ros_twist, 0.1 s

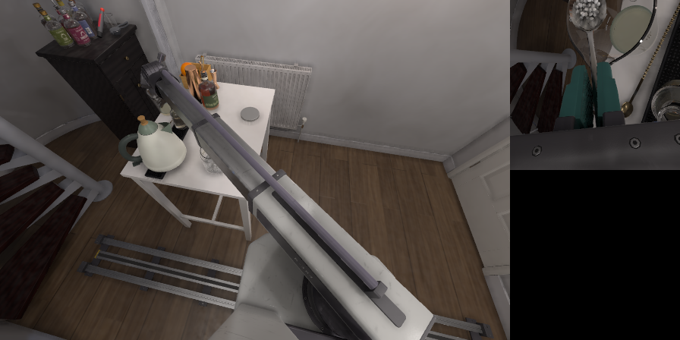R 662 761 1109, 46 56 -69, 37 -83 -42, 9. Base. Camera 22 184 1631, 51 11 -85, 21 -98 0

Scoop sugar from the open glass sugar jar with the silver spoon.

twist: {linear: {x: -0.009, y: 0.036, z: 0.000}, angular: {x: 0.48, y: 0.74, z: -0.67}}
gripper: {position: 0.000}
cmd_vel: {linear: {x: 0.000, y: 0.000}, angular: {z: 0.00}}
